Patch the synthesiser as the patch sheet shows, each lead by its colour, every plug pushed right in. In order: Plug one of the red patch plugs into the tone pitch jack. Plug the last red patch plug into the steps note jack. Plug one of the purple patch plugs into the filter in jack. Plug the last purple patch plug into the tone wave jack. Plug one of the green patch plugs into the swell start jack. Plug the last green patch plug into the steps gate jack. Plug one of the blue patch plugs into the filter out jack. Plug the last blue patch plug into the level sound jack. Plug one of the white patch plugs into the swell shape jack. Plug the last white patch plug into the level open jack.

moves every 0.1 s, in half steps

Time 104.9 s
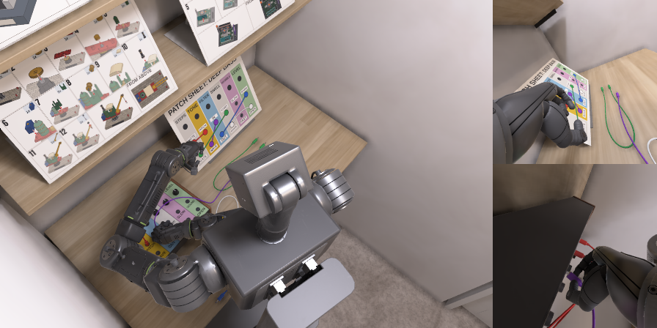C559 R438829379423532554441493420001t512529589i515547591m505538553r492536546l482536542e556796388 L476797433530595512472521406012t514478590i514443591m505464562r491466555l482468550e428774338

R504526502
R503524503
hold
hold
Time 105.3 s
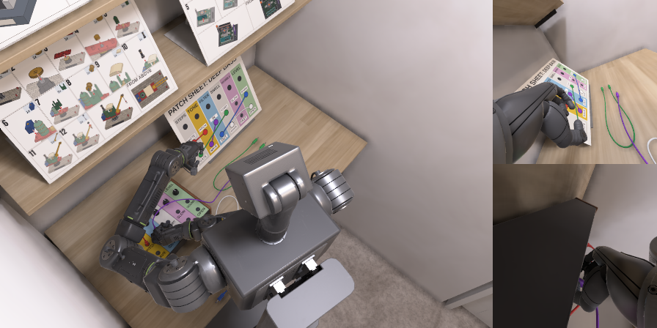C559 R438831379423532554441493420000t510530588i515548592m505538553r492536546l482536542e556797386 L476797432530595512472521406012t514478590i514443591m505464562r491466555l482468550e428774338

hold
hold
hold
R503514508
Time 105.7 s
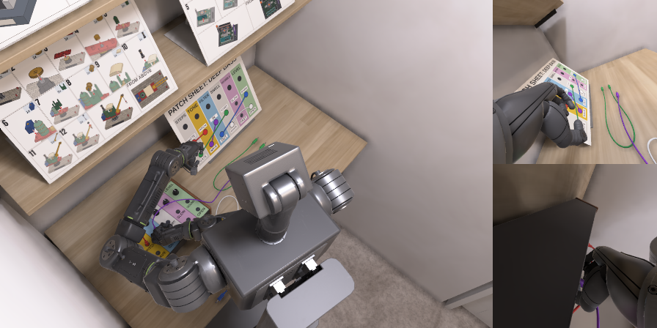C559 R438831379423532554441493420000t510530588i515548592m505538553r492536546l482536542e556797386 L476797432530595512472521406012t514478590i514443591m505464562r491466555l482468550e428774338

R500516511
R502518512
R505518513
R509514508t507514493i505480485
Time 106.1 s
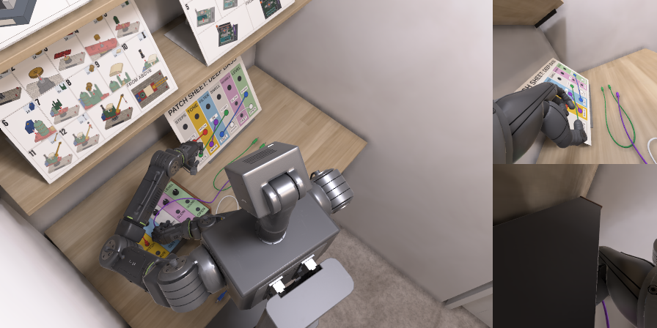C559 R437833381423532555440494420000t512535586i516542590m505539552r492536546l482536542e555797385 L475798433530595512472521406012t514478590i514443591m505464562r491466555l482468550e428774338

R513506499t506514495i505480485
R513504490t504514493i503485491
R509504489t504514492i503485489
R502506490t505517490i504484487
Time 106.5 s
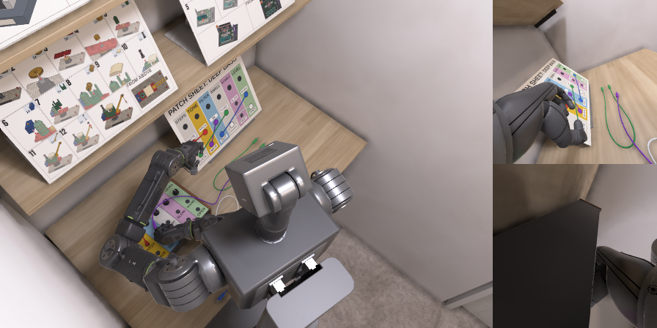C559 R439833380423532555440494420000t513535588i517540590m505538553r492536546l482536542e556797384 L476797433530595512472521406012t514478590i514443591m505464562r491466555l482468550e428774338

R497506492t505516490i503486488
R497508497t505513493i503489491m500499500r500500501l500499501
R500508500t505503500i500499499m500499502r500499502l500499502
Rt505501501m500499503r500499503l500499503
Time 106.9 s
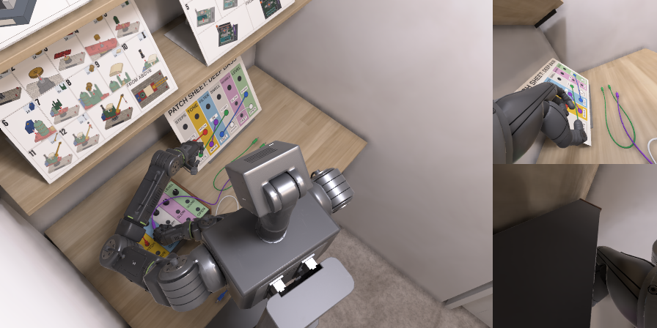C559 R438833380423532555441494420000t510538587i517538589m506537554r492536548l482535543e556797384 L476797433530595512472521406012t514478590i514443591m505464562r491466555l482468550e428774338

Rt505503500i500498499m500499504r500499503l501499503
Rt506505499i501497498
hold
R503508499t505504499i500498498r500500501
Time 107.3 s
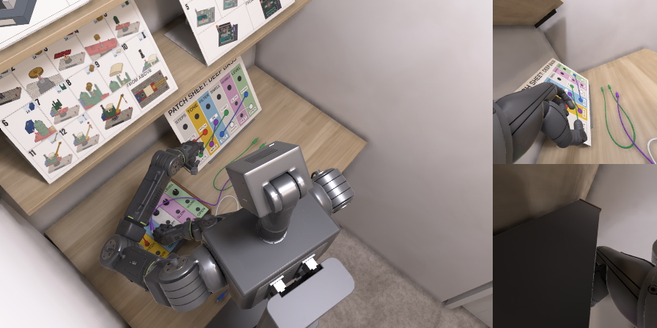C559 R438833380423532555441494420000t509538588i517538590m506537557r492535550l482534546e556797384 L476797433530595512472521406012t514478590i514443591m505464562r491466555l482468550e428774338

Ri501497498
Rt506504499
R501500498m500500498r500500498l500500498
Rt505501500i500500499
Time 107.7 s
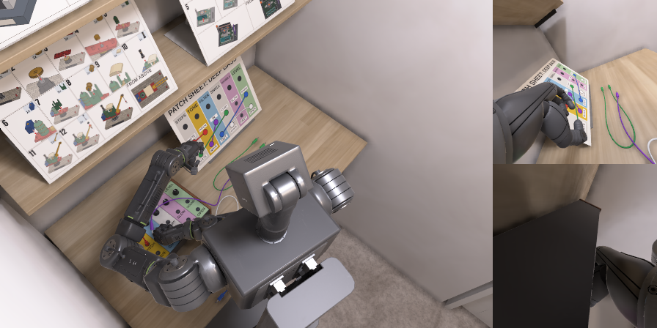C559 R438833380423532555441494420000t509538588i517539590m506537556r492535550l482534545e556797385 L476797433530595512472521406012t514478590i514443591m505464562r491466555l482468550e428774338

R498500499t505498501i501502500m500500497
Rt504496502i500504502m500501500l500501500
Rt504497502i500503502m500500502r500500502l500500502
Rt504499501i501502501m500500503
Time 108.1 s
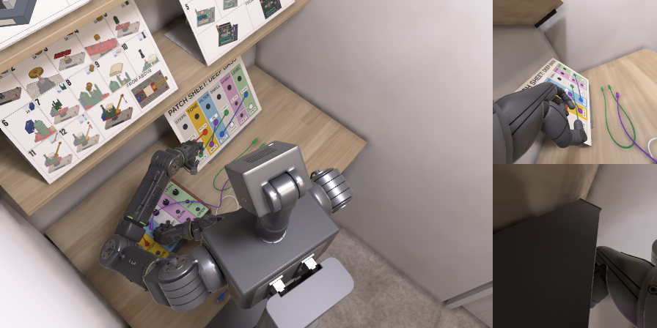C559 R438833380423532555440494420000t510536588i517540590m506537555r492535549l482534545e556797385 L476797433530595512472521406012t514478590i514443591m505464562r491466555l482468550e428774338

R502498496t504497501i501504501m500500503
R503496497t502491502i500510502m500500504r500500502l500499502
R507490494t501486502i499516502m500500505r499500503l500499503
R510484491t501486502i498516501l500499503
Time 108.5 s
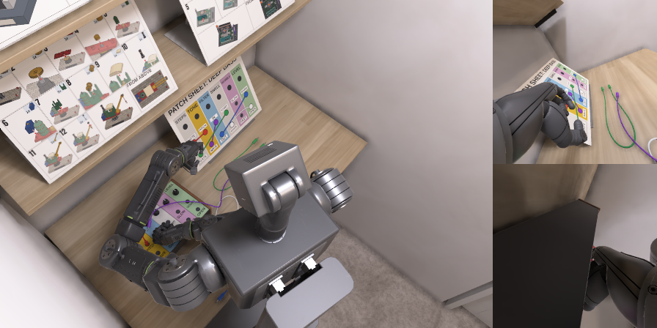C559 R438832380423533555440494420001t512529590i518549592m506537560r492535552l482533547e556797385 L475798433530595512472521406012t514478590i514443591m505464562r491466555l482468550e428774338

R516470487t502491501r500500502
R523460482t502497500i499504500r500500502l500500501
R532444477i498500500l501500501
R540432472i499499500
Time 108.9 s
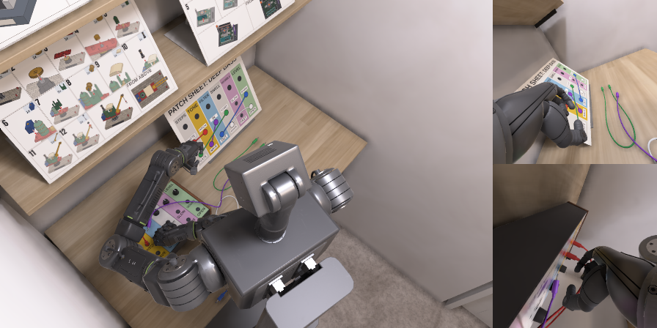C559 R442825377423532555440494420014t514521590i515558592m506537562r491535555l482533550e559796391 L475797433530595512472521406012t514478590i514443591m505464562r491466555l482468550e428774338

R545426467i499499500r500499501
R545426467
R539436471t501501500
R529452478
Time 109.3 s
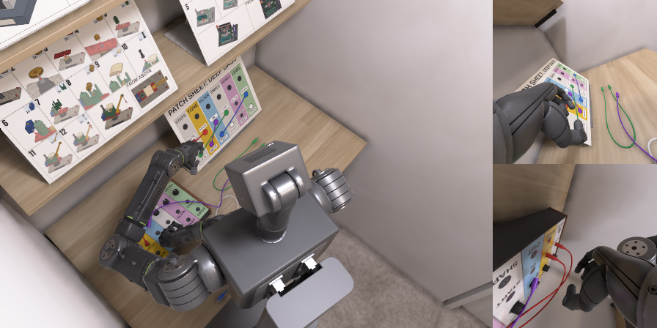C559 R449813372423533555440494420013t514521590i515557592m506537562r491534556l482533550e563793397 L475797433530595512472521406012t514478590i514443591m505464562r491466555l482468550e428774338

R517470486
hold
R503494497
hold
hold
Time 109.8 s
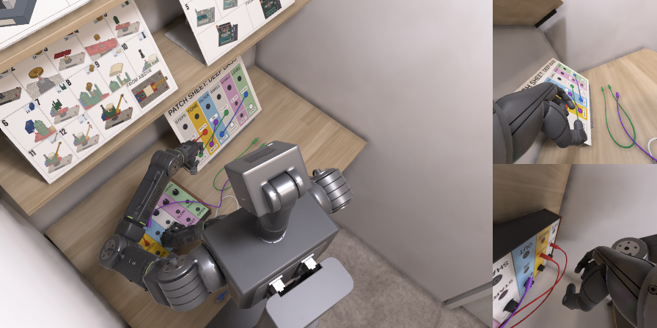C559 R451811371423532555440494420013t514522590i515557592m506537562r491534556l482533550e564793398 L475797433530595512472521406012t514478590i514443591m505464562r491466555l482468550e428774338

R498500504493500497500 L490488502503494499500
R494502508484502491500 L474476504504488500500
R488504519470504483500 L448454510511478500500
R482506527456506475500 L426434516515468500500
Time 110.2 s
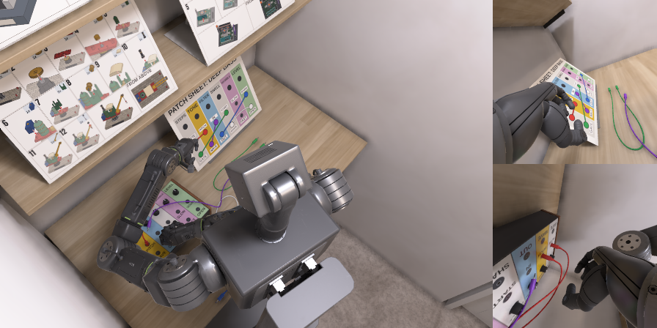C559 R449812372426542552439489422013t514522590i515557592m506537562r491534556l482533550e562792401 L470793434529594517480524405012t514478590i514443591m505464562r491466555l482468550e427773337

R476506535444504469500 L404420522519458502500
R473508538434504465500 L389412524522452501500
R471510542430500466500 L377418528524446504500
R473510543429498467500 L372428530525442507500
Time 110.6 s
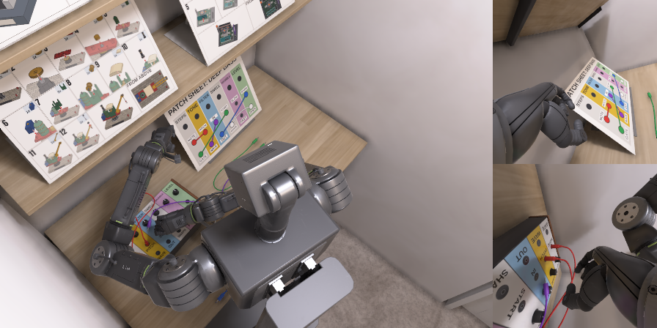C559 R445815378437571532434474429012t514522590i515557592m506537562r491534556l482533550e555784411 L451779439521591535505535407012t514478590i514443591m505464562r491466555l482468550e423771333

R475508544432498466500 L372444530527442509500
R479504543434498465500 L377460528524444510500
R485496541441504460500e427370580 L401472523520454509500
R492490540450510455500e423360569 L428482515515466506500
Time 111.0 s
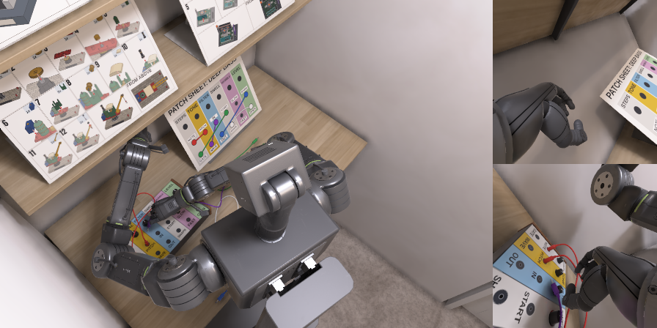C559 R442816383451587506430464439012t514522590i515557592m506537562r491534556l482533550e545768425 L433773444506587549528546416012t514478590i514443591m505464562r491466555l482468550e424772333

R497486538457516449500e426366551 L460490507508480506500
R503484534464524447500e436382533
R503484528470534452500e461428516
R502490520481544459500
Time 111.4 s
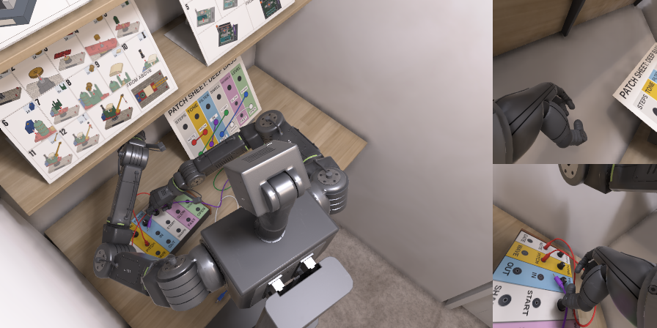C559 R442814389479597488412476459012t514522590i515557592m506537562r491534556l482533550e535750431 L427772445500585553534550420012t514478590i514443591m505464562r491466555l482468550e425773333

R496498514492556468500
R487504510502566475500
R479508508502574479500
R472510505499580482500
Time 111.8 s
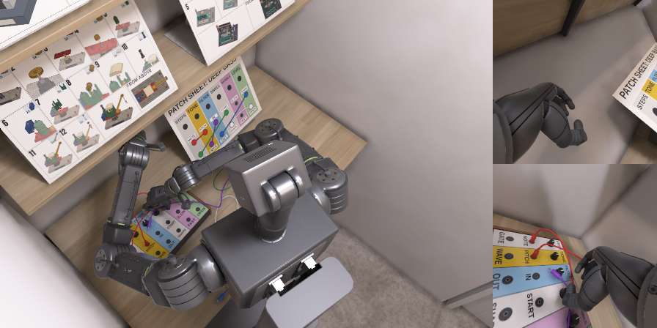C559 R441815391490599491401489488012t514522590i515557592m506537562r491534556l482533550e534756428 L428772445500585553534550420012t514478590i514443591m505464562r491466555l482468550e425773333

R469516502493578486500
R470520500491574490500e464548447
R475528498491562492500
R482534497492548494500
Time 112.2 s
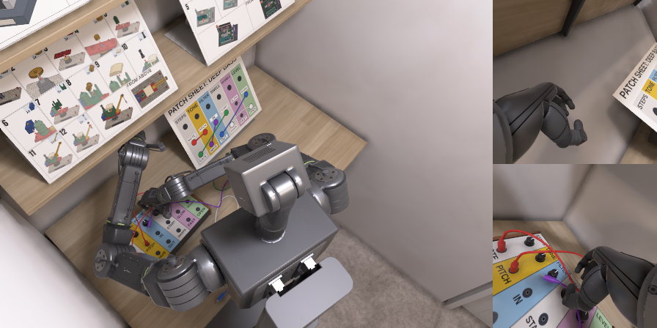C559 R435819391495599489406499533012t514522590i515557592m506537562r491534556l482533550e529764420 L428772445500585553534550420012t514478590i514443591m505464562r491466555l482468550e425773333

R490536498494530498500
R496532498498516499500
R501522498
R501512498
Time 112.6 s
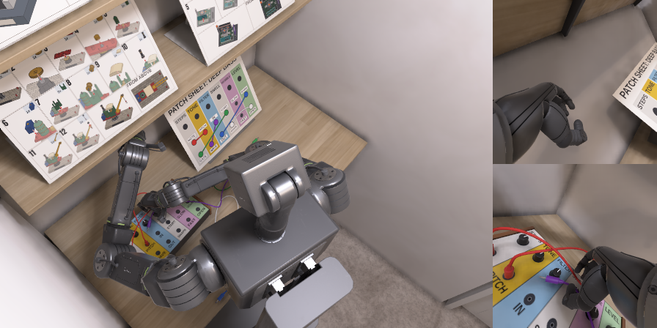C559 R434824391494599487409500542012t514522590i515557592m506537562r491534556l482533550e528768415 L428772445500585553534550420012t514478590i514443591m505464562r491466555l482468550e425773333

hold
hold
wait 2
R508498497
R511496494499502502500
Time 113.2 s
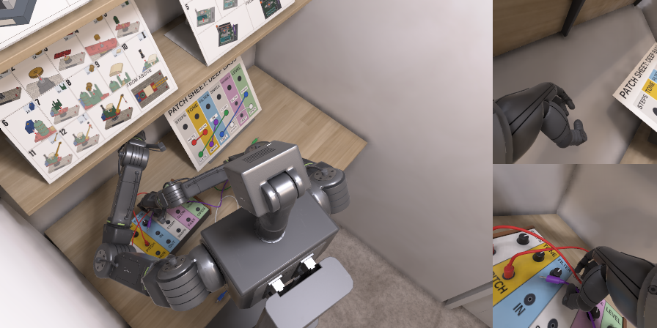C559 R434824391494599488409500542012t514522590i515557592m506537562r491534556l482533550e528769415 L428772445500585553534550420012t514478590i514443591m505464562r491466555l482468550e425773333

R517496492
R518500488500504500500
R516508487500504500500
R511518489500506500500
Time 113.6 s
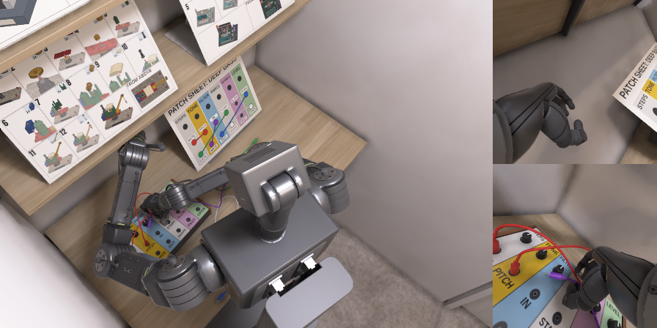C559 R437825389494599488410500544012t514522590i515557592m506537562r491534556l482533550e529770415 L428772445500585553534550420012t514478590i514443591m505464562r491466555l482468550e425773333

R505524493
R498526499500504500500
R494524504500504500500
R492522508500504500500
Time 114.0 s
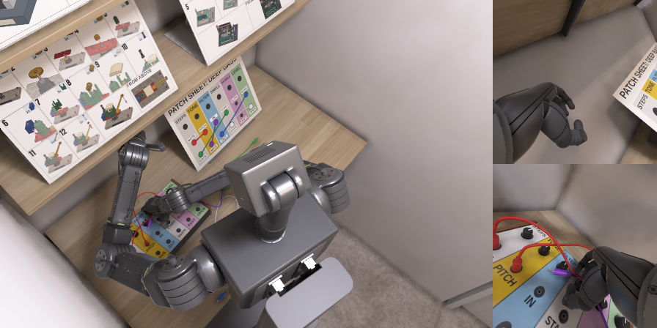C559 R436829389494599487411500546012t514522590i515557592m506537562r491534556l482533550e529772413 L428772445500585553534550420012t514478590i514443591m505464562r491466555l482468550e425773333

R496520505i500499500
R499520502
R507516494502502501500
R515512489e505504498
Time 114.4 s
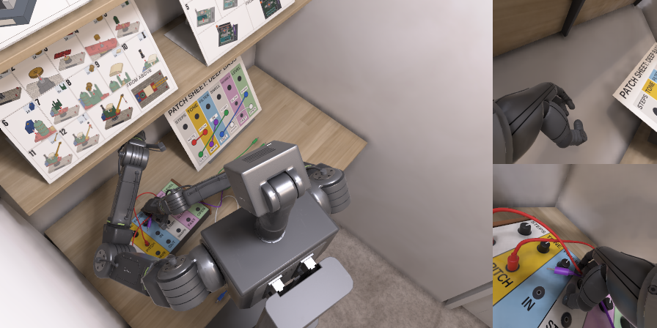C559 R436832389494599488412500547012t514522590i515557592m506537562r491534556l482533550e529773411 L428772445500585553534550420012t514478590i514443591m505464562r491466555l482468550e425773333

R522508485499502502500
R527506483m499500500
R529506482497494501500
R530506480495488502500
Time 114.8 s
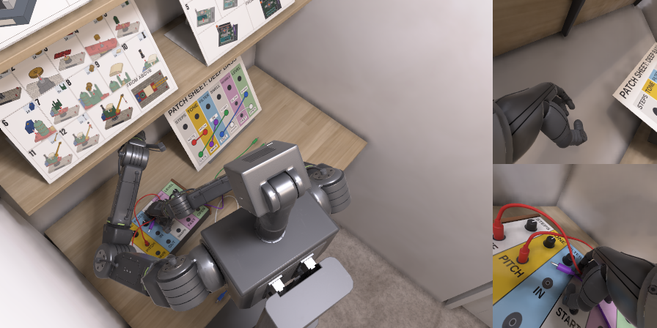C559 R439833387493599488412500548012t514522590i515557592m505537562r491534556l482533550e531774412 L428772445500585553534550420012t514478590i514443591m505464562r491466555l482468550e425773333

R530504480487480505500
R532504481479476508500
R531502483471474512500
R529500484467472512500
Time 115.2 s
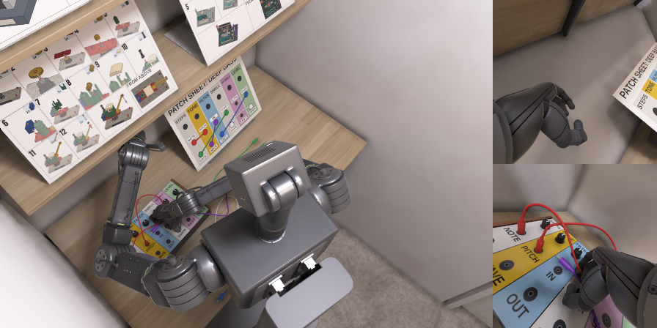C559 R444834383491597477407500536012t514522590i515557592m505537562r491534556l482533550e537775415 L428772445500585553534550420012t514478590i514443591m505464562r491466555l482468550e425773333

R520500489472476510500
R509498493477482508500
R501498498485488504500
R497498501489492504500
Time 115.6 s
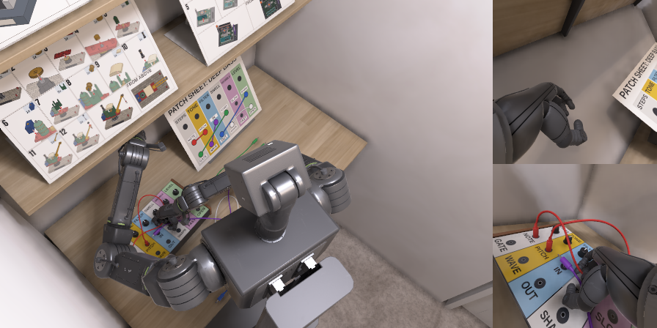C559 R446834382490592463403500525012t514522590i515557592m505537562r491534556l482533550e540772419 L428772445500585553534550420012t514478590i514443591m505464562r491466555l482468550e425773333

hold
R500498500
hold
hold
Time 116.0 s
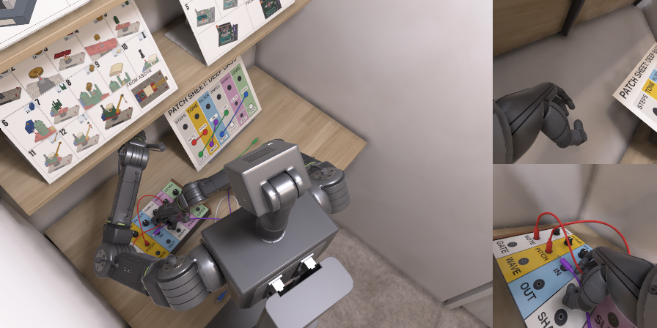C559 R445834382490591460403499523012t514522590i515557592m505537562r491534556l482533550e539772419 L428772445500585553534550420012t514478590i514443591m505464562r491466555l482468550e425773333

hold
R503494499501500498500t499494501i499506500
R500488500503500499500t498489501i498511500
R500478500505500498500t498486504i498516504e491484511
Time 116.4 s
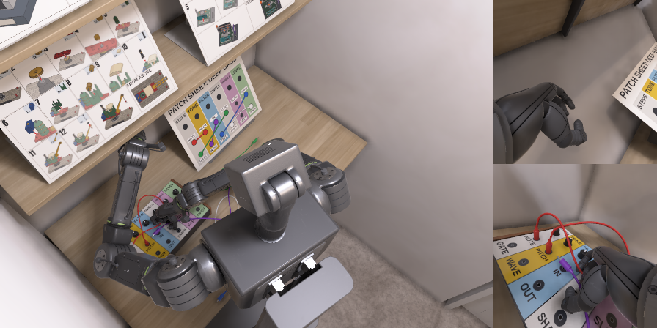C559 R445833382491592461403500523023t513515591i513564592m505537562r491534556l482533550e539771420 L428772445500585553534550420012t514478590i514443591m505464562r491466555l482468550e425773333

R497472503507500499500t499486507i499512507m501500500
R493468506508504497500i500508506
R489468511507508499500i500505504
R486470513505510498500t500497501
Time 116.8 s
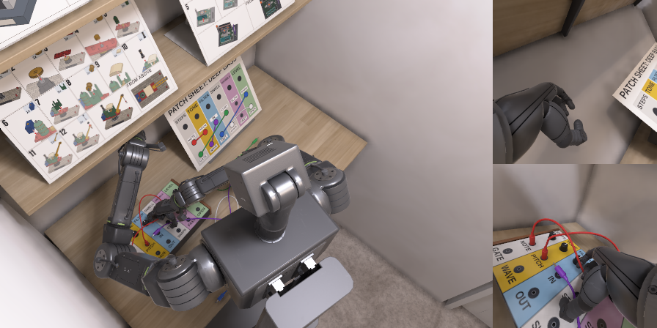C559 R444828383491593465403500526040t513504598i513576599m506537562r491534556l482533550e538769421 L428772445500585553534550420012t514478590i514443591m505464562r491466555l482468550e425773333

R482474516505512498500t500498501
R479482519505512498500
R475488522505512498500
R475492524504512500500
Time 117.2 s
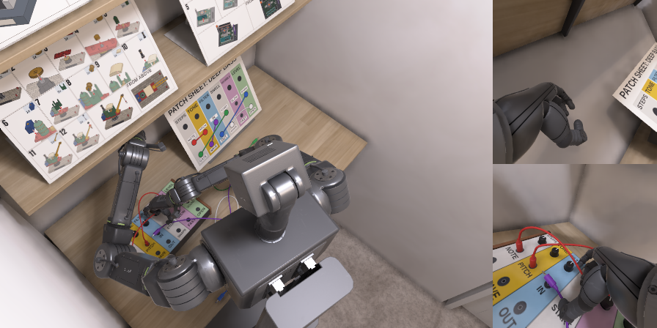C559 R440826386490594468405501531042t513502599i513577600m506537562r491534556l482533550e535768421 L428772445500585553534550420012t514478590i514443591m505464562r491466555l482468550e425773333

R474494526504512500500
R475494524504510500500
R477494523504510500500
R484494517503508499500
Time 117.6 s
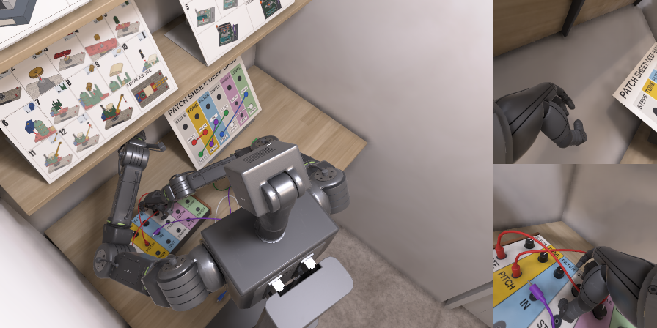C559 R435825391489595471407500538042t513502599i513577600m506537562r491534556l482533550e532767419 L428772445500585553534550420012t514478590i514443591m505464562r491466555l482468550e425773333

R491496511
R496492505
R499486502499502502500
R503472499
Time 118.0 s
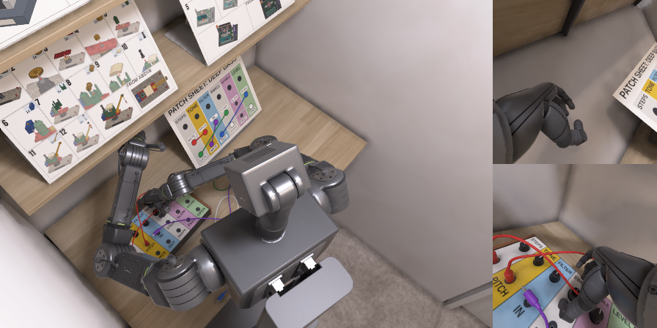C559 R434824392488595471408501539042t513502599i513577600m506537562r491534556l482533550e531767419 L428772445500585553534550420012t514478590i514443591m505464562r491466555l482468550e425773333

R503462499497500503500
R503460499495500502500e502480516
R503464499
R503476497
